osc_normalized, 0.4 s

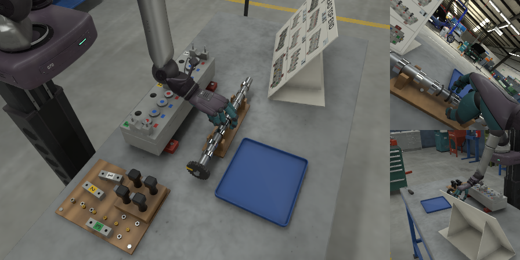R 556 163 912, 34 0 -94, 94 0 34, 44, tips 15 17 125, 24 76 126, 6 76 126, -10 40 66, -21 39 60. Base. Camera 764 -381 1568, -32 56 -76, 89 45 -5

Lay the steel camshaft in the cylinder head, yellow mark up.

[0.003, 0.002, -0.008, 0.000, 0.000, 0.000, 0.24, 0.000, 0.036, 0.000, 0.000, -0.041, 0.000, 0.000, -0.039, 0.000, 0.000, 0.000, 0.000, 0.000, 0.000, 0.000, 0.000, 0.000, 0.000]
